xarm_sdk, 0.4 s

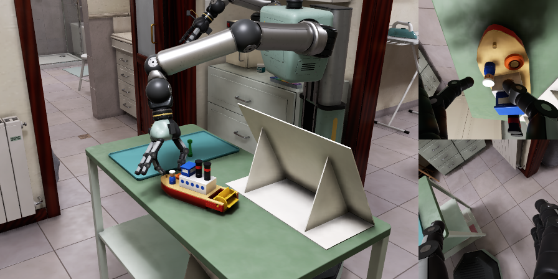R 372 -467 302, 68 4 -73, -15 -97 -20, 126, tips 0 -75 145, 23 74 147, 0 74 147, -23 74 147. L 657 436 89, -5 37 -93, -96 -26 -5, 42, tips 0 30 145, 23 -97 134, 0 -29 146, -23 -98 133. Base. Camera 900 1587 654, -28 -88 -37, -95 30 1
right.set_servo_cartesian([372.0, -467.2, 302.3, -165.0, -40.7, -18.9])
right.set_gripper_position(850)
right.move_thumb(0.0, -75.3, 145.1)
right.move_index(23.0, 73.6, 146.7)
right.move_middle(0.0, 73.6, 146.7)
right.move_ring(-23.0, 73.6, 146.7)
left.set_servo_cartesian([656.5, 435.8, 89.2, -177.0, 21.7, -73.8])
left.set_gripper_position(281)
left.move_thumb(0.0, 30.4, 145.1)
left.move_index(23.0, -97.3, 133.9)
left.move_middle(0.0, -29.0, 146.5)
left.move_ring(-23.0, -97.8, 133.2)
base.move(0.0, 0.0, 0.0)

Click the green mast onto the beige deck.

right.set_servo_cartesian([371.8, -467.5, 302.2, -165.1, -40.7, -18.9])
left.set_servo_cartesian([641.4, 406.1, 130.0, -177.3, 21.3, -84.5])
left.set_gripper_position(303)
left.move_thumb(0.0, 32.1, 145.0)
left.move_index(23.0, -101.6, 130.1)
left.move_middle(0.0, -30.3, 146.4)
left.move_ring(-23.0, -102.1, 129.5)
base.move(-0.1, 0.0, 0.0)
